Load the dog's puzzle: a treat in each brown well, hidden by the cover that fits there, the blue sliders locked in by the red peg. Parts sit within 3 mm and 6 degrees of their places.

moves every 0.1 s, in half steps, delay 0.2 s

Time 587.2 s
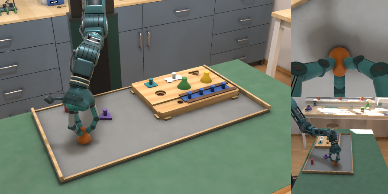C530 R445660478500600500542500591016t500484652i514508652m486508652e449603559

R566480566
R573484574
R576490577
R576492577
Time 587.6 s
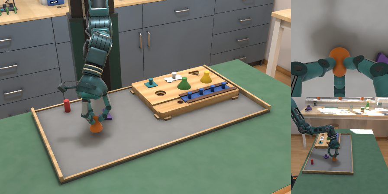C530 R457656490500600500542500591016t500484652i514508652m486508652e454609570

R578492576
R578490576
R576490577
R576490577
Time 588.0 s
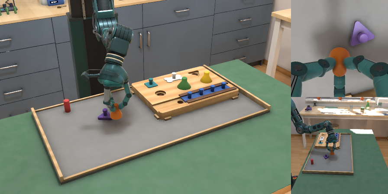C530 R473654505500600500542500591016t500484652i514508652m486508652e458613581

R576490577
R578492576
R578492576
R578490576
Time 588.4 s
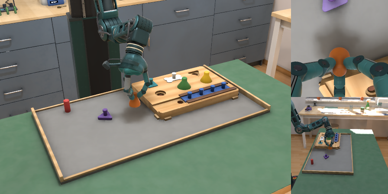C530 R489651521500600499542500591016t500484652i514508652m486508652e461615589

R573490574
R569494569
R556502556
R539510537
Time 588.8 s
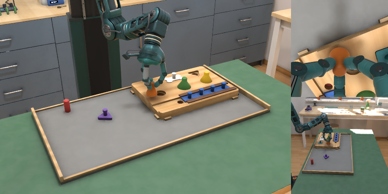C530 R504650537500600500542500591016t500484652i514508652m486508652e465615593

R520512520
hold
R501502502
hold
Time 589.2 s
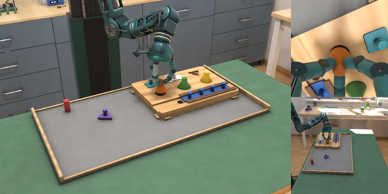C530 R510652542500600500542500591016t500484652i514508652m486508652e467615595

hold
R500502500
R498504501
R498506501
R499508498
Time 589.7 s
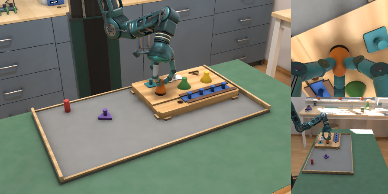C530 R510652542500600500542500591016t500484652i514508652m486508652e466615595

R500510500
R500512500
R500512500
R500512500
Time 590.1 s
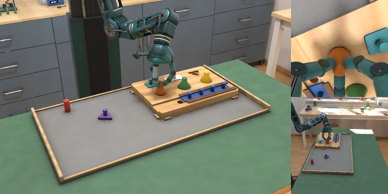C530 R510654542500600500542500591016t500484652i514508652m486508652e466615595

R500508500
R500504500
hold
hold
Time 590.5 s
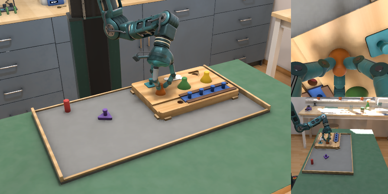C530 R510656542500600500542500591016t500484652i514508652m486508652e465615595

Rt500508496i489494494m510494494
Rt500501500i499500500m501500500
Rt500499500i501500500m499500500
Rt500498500i501501500m499501500
Rt500498499i501501499m499501499
Rt500498500i502501500m498501500
Rt500497500i503502500m497502500
Ri503502500m498501500
Rt500497500
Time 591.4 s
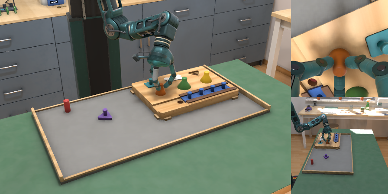C530 R510656542500600500542500591025t500479652i518510652m482511652e465615595

Ri502501500m499501500
R500488500
R500468500m499501501
R483460489500502500500
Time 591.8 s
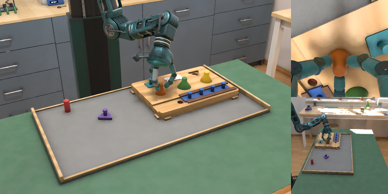C530 R509655542500600500542500591029t500477652i520511652m480511652e465615595

R451466469500508500500
R419484453500510500500
R403502443500512500500
R400514440498512501500
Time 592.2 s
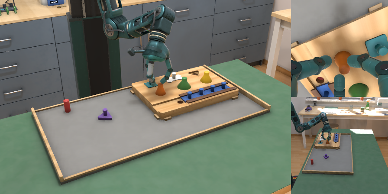C530 R501649537500600500546500589030t500477652i520512652m480512653e463615594

R400518440499512503500
R401518442499512503500
R401520442500512500500
R405520443498512501500
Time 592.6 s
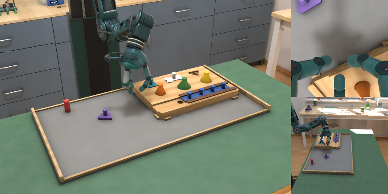C530 R477652523500600500554499584030t500477652i520512652m480512653e457616592

R409520443498510501500
R426522454499508503500
R449524470499506503500
R475518484498504501500
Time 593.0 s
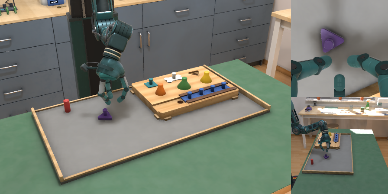C530 R461656514500600501559499580030t500477652i520512652m480512653e453616588

R492510495
hold
hold
hold
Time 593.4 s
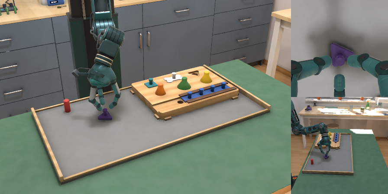C530 R458659511500600500561500579030t500477652i520512652m480512653e452615588

R500512500
R500524500
R500528500
R500522500
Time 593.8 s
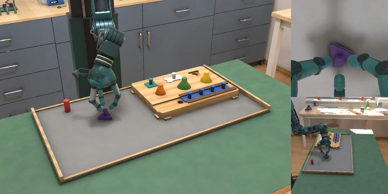C530 R458661511500600500561500579030t500477652i520512652m480512653e452616588

R500514500
hold
hold
hold
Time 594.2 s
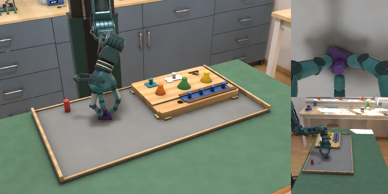C530 R458665512500600500561500579030t500477652i520512652m480512653e452616589

Rt500504501i496498501m505497500
Rt500509501i496498501
Rt500504500i496497500m505497500
Rt500505499i494497499m505497499
Rt500504499i495497498m505497498
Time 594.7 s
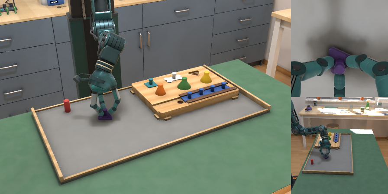C530 R458665512500600500561500579020t500484653i517510653m484509653e452616589

Rt500509496i489494494m510494494
Rt500514493i483490489m517490489
Rt500515492i481489488m518490489
R503490501500496500500t500514493i482490489
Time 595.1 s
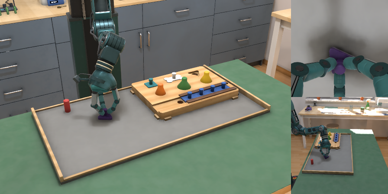C530 R458665512500600500561500579012t500486652i513508651m487507651e452616589

R505472502500490500500
R517454513500482500500
R534440530500474500500
R553440547500466500500
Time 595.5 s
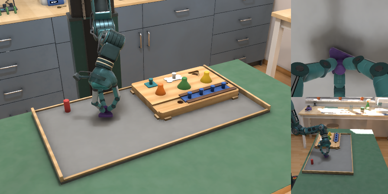C530 R460659512500600500555500583012t500487652i513508651m488507651e452616590

R567450557502462499500
R575462562502462499500
R581472566502462499500
R584478568500462500500
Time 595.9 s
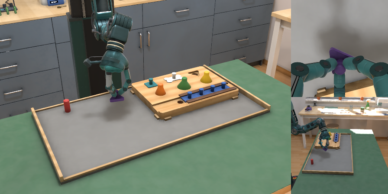C530 R472649523500600500533500595012t500487652i513508651m488507651e453617595

R582484568502462499500
R582486568502462499500
R584490568502462499500
R584494570502462499500
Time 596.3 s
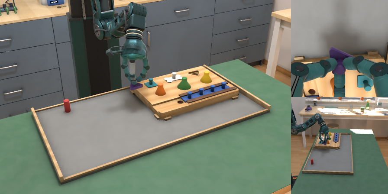C530 R489645537500600499506501600012t500487652i513508651m488507651e454618600

R584496570502462499500
R584496568502462499500
R586498567502462499500
R584500568502462499500
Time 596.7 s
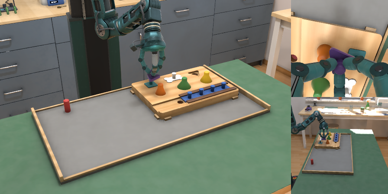C530 R507643551499600499478500598012t500487652i513508651m488507651e456617602

R584502570501462497500
R584504570501460497500
R584506570501460497500
R584510568502462499500
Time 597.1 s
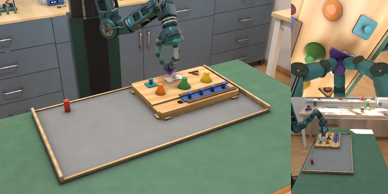C530 R524644565499600499452500588012t500487652i513508651m488507651e462617603

R583516566502462499500
R578524563502464499500t500514492m516491490
R570534558501466497500
R554538544501470497500
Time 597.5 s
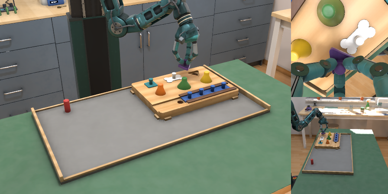C530 R541647579499600500431499572012t500487652i513508651m488507651e470615604

R530538525499478498500t500514492i482490489m517491490
R512528510499488498500t500515492i481490489m518491490
R503514503
R500504500502498499500
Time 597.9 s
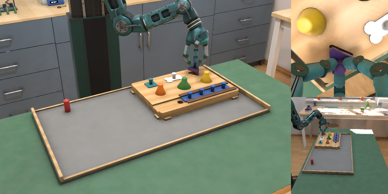C530 R549654586499600499420500560012t500487651i513508651m488507651e472614605

hold
hold
hold
R500500500499502498500t500514492i482490489m517491490
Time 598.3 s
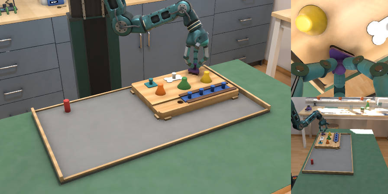C530 R549655586500600500419500559012t500487651i513508652m488507651e472614605

R500502500
R500506500500502500500i482491489m517492490
R500510500i482491489m517492490
R502512499i482491489m517492490
R500512500i481490489m518492490
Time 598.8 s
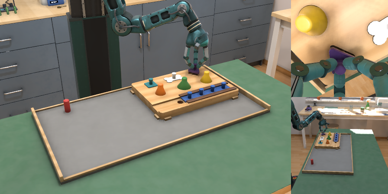C530 R549656586500600500420500560012t500487651i513508651m487507651e472615605

R500512500i481490489m518492490
R500510500i481491489m518492490
R500508500i481491489m518492490
Ri482491489m518492490
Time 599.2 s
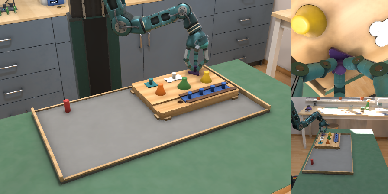C530 R549658586500600500420500560012t500487651i513508652m488507651e471615605

Ri482491489m518492490
Ri481491489m518492490
Ri481491489m518492490
Rt500507496i490495495m509496495
Rt500501500i499500500m501500500
Rt500499500i501500500m499500500
Rt500499500i501501500m499501500
Rt500498499i502501499m498501499
Rt500498500i502501500m498501500
